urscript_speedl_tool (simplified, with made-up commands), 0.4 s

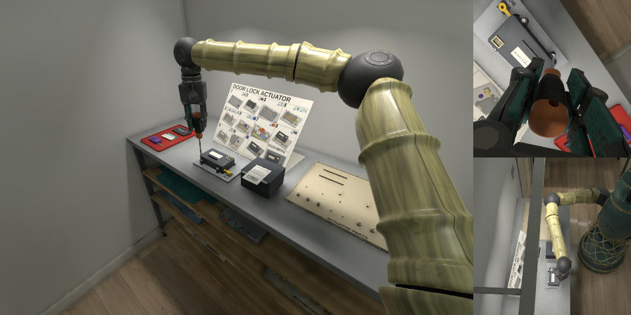R -144 297 669, 0 100 2, -100 0 9, 30. Base. Camera 490, 0 55 83, 100 0 0

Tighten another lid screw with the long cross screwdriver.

speedl(in_tool([0.008, 0.012, 0.003, 0.00, -0.01, 1.98]), a=5)
rq_move(254)
set_base([0.000, 0.000, 0.000])
